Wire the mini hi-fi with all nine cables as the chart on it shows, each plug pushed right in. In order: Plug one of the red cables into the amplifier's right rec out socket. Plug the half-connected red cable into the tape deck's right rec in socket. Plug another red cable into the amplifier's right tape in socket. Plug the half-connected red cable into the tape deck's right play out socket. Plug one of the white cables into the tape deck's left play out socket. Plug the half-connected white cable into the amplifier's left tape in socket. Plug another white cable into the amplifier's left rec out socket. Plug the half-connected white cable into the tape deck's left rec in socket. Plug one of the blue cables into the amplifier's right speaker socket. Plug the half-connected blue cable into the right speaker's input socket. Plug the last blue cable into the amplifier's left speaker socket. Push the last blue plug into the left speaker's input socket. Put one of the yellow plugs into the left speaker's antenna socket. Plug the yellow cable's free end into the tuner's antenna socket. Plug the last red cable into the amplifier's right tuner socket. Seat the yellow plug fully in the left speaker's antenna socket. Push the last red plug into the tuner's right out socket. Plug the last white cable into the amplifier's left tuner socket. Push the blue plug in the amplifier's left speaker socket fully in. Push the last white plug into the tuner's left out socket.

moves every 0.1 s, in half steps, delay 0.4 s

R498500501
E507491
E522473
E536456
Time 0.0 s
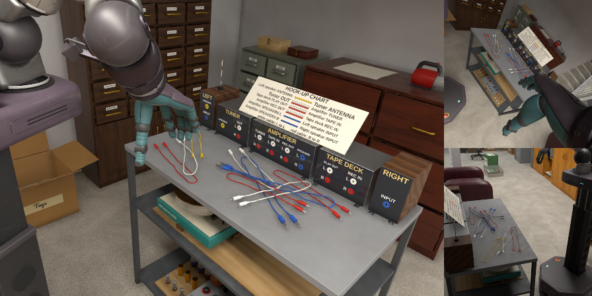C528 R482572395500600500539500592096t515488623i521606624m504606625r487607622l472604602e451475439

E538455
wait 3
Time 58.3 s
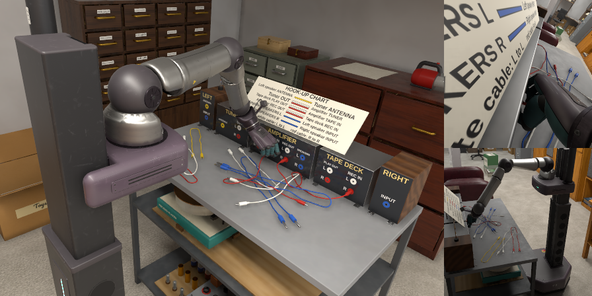C528 R563666567522595520568500427003t516534606i518559608m507545562r490544556l478542550e512558513

R484496479499498501500m500500506r500498506l500499503
Rm500500506l500500502
Rm500500505r500500502
Rr500500502l501500502
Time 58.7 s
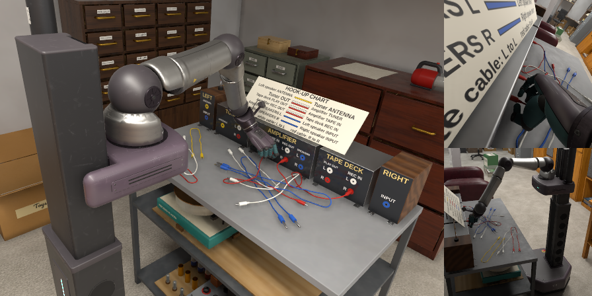C528 R560666564521596520569500427007t517531606i518563608m507544566r490542558l478541553e512555513

Rr500500502
Rt500505500i500494499m500500501r500500503l501499504
R500498500
Ri500495500
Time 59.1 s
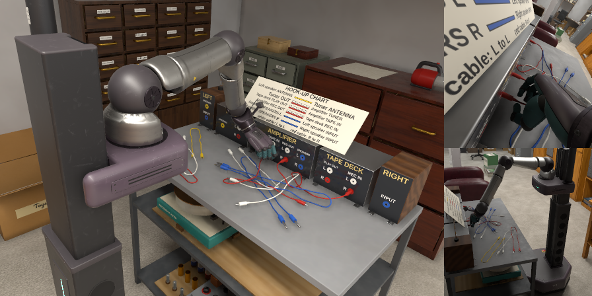C528 R559666562521596519569500428007t517531606i518563608m507544572r490540563l478540555e512553512

Ri501495500
Ri501495500
Rt501501500i501495500
Rt500503500
R501498499t500503500i499500500
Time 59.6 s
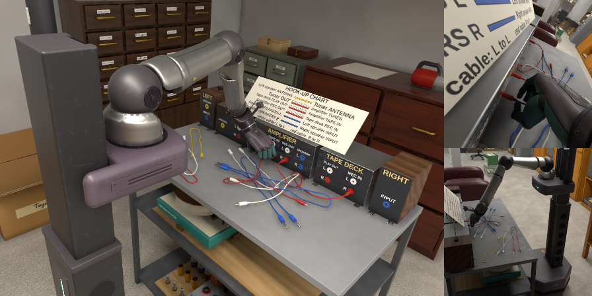C528 R559666562520596519569500428000t517536606i518557608m507544574r490540566l479539560e512553512

R501498501t500500499i500498499
R504496504t501504498i501494497m500500499r500500499l500500499
R510494507i501494497m500500498r500500498l500500498
R513492512
R517492516t501504498r500501498
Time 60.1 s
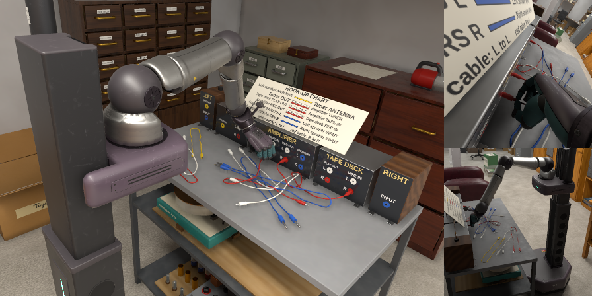C528 R559666562520596519569500428000t517537607i519553609m507544574r490540566l479539560e512553512

R517492516t502505497i501494496m500500499l500501499
R516494515503500500500t502506497i502492495m500500498
hold
hold
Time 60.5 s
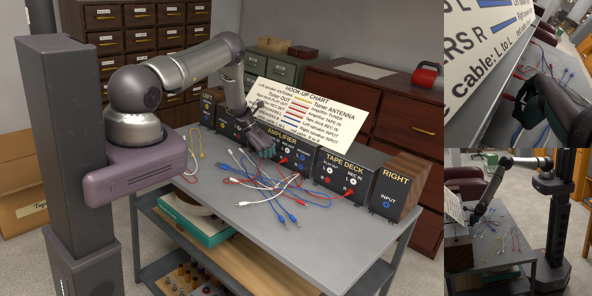C528 R559666563520596519569500428000t516537606i519553609m507544572r490540565l479539558e512554512

Rt502508496i501490494r500500499l501500499
hold
hold
Rt500510495i499488493m500500499r500500499l500500499
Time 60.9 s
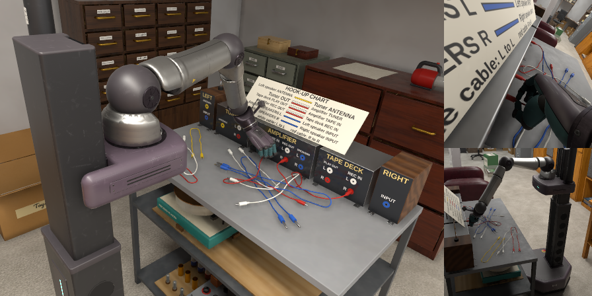C528 R560666563520596519569500427000t517537606i520554609m507544571r490541563l478540557e512555512

R518492519
R518490522t501511494i500488492r500500499
R518490525
R518492522t502512494i502487492m500500499
R519494521
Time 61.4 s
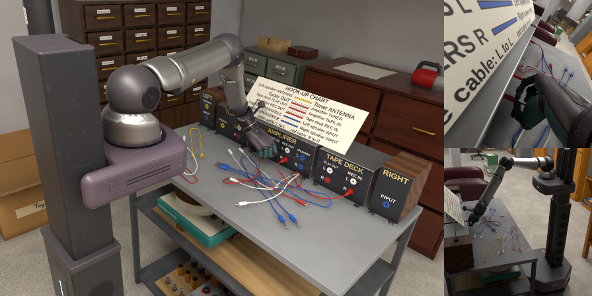C528 R560666563520596519568500427000t518537606i522554609m507544570r490541562l479540556e512555512

R520494519t503513493i503485491r500501499l500500499
R522494518
R520492519t503514492i504484490m500500499
hold
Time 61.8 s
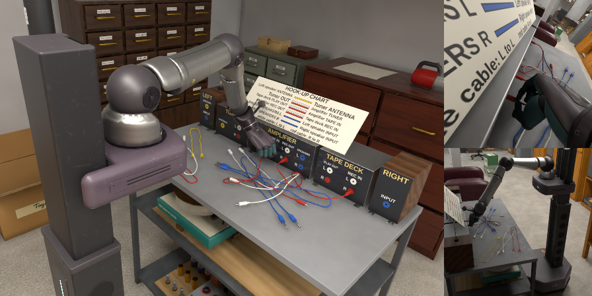C528 R560666564520596519568500427000t516538606i519554609m507544569r490541562l479540556e512555512

Rt503515491i504483489r500500499
hold
R520494519t503516490i504482487m500500499l500501499
hold
Rt503517489i504481486r500500499
hold
Rt504518488i505480485m500500499
hold
R517494516t503515491i504484489
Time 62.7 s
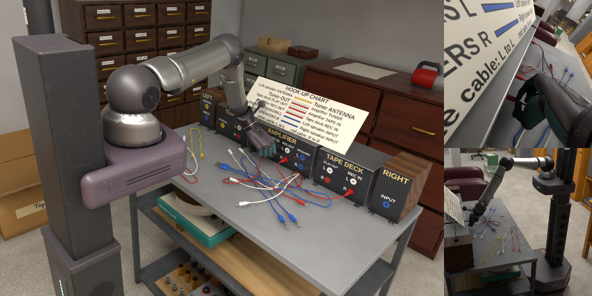C528 R560666564520596519568500427000t516538606i519554609m507544567r490541560l478541554e512555512

R510496507t501505497i501494497
R501498499501498499500t500499500i500501500m500500501
R500498497t500496500i500503500
R498498496t500494500i499505500
Rt500490500i498514499m500500502r500500502l500499502
R500496494i498515499l501498503
R498492493t501496500i499507499m499500506e494492503
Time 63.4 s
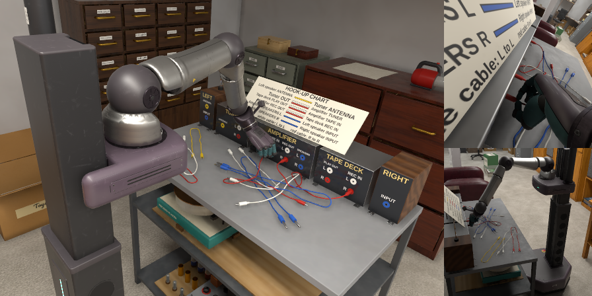C528 R560666564520596520569500427000t516538606i519554609m507544567r490541559l478541554e512554512

R497484492i500499500r500500502l501499503
R495466482500506500500l500500502
R493450466501514499500m500500502r500500502
R501440441504530498500m500500501r500500502l500500501
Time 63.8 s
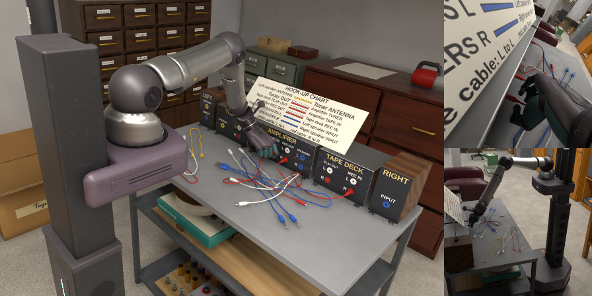C528 R560666564521596520569500427014t516528606i517569607m507544569r490541561l479539556e513554512

R506440418504544498500l500500501
R517452400506558497500r500500502l500500501
R522466389506566497500r500499501
R528480386507570496500r500499501
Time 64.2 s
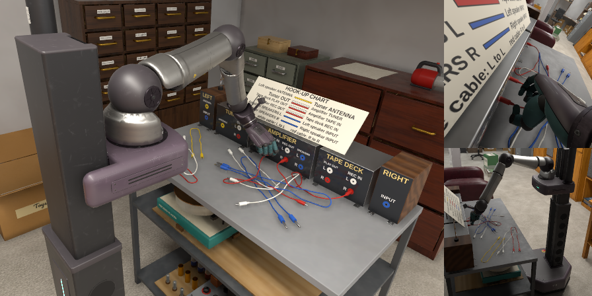C528 R559660560522596519566500425013t517527606i517566608m506543574r490541563l479539558e512549512

R529490384505572494500
R530496386505572494500
R530504386503574494500
R530508386503574494500e540512463
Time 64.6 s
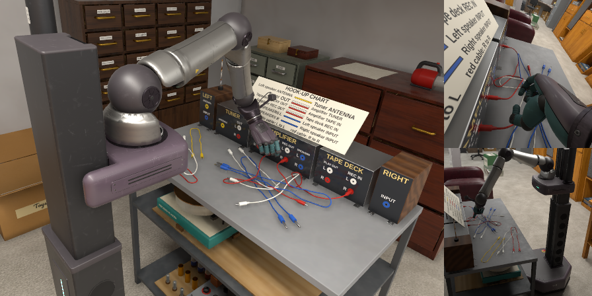C528 R562653545528595515540502408012t517528606i517566608m506543574r490541565l478539559e515540506

R530514389503572494500e540516463
R529518393503568494500
R528522400501564493500
R524524413501556493500
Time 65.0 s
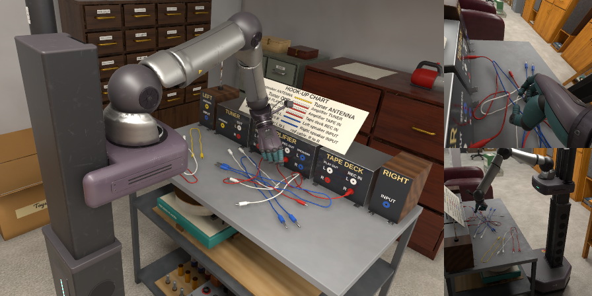C528 R567653527536593504501504400012t517528606i517566608m506543574r490540566l478539559e522539500

R519526430500546494500
R513524451500530497500
R506522470500518497500
R502516483
